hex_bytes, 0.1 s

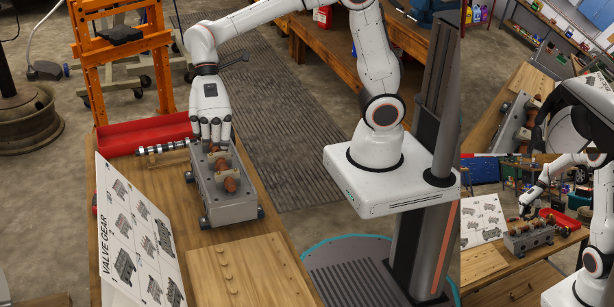R -63 779 1189, 0 100 0, 12 0 -99, 0, tips 25 54 154, 26 79 157, 9 63 95, -14 59 85, -31 57 77. Base. Camera 958, -3 56 83, 100 5 0

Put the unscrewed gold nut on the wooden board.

72A8BD7F68028048BEFFF8008008008008008008017FE81580180080E800800800800800800
